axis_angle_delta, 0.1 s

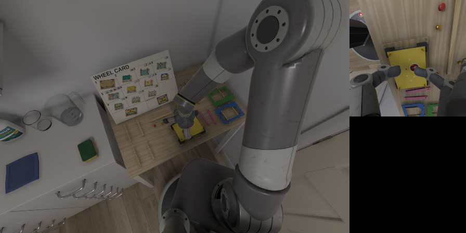R 344 257 71, 1 1 -100, 82 57 1, 29, tips 0 -28 158, 30 125 157, 0 25 160, -30 124 157. Base. Head 20 62. Camera 0 177 860, 44 16 -88, 35 -94 0

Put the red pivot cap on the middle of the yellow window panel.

position: -0.6 5.3 0.1; rotation: 0.01 0.03 -1.00 20.5; gripper: 2.0; thumb: 0.0 0.5 0.0; index: 0.0 -0.1 0.0; middle: 0.0 -0.5 0.0; ring: 0.0 0.0 0.0
base: 0.0 0.0 0.0
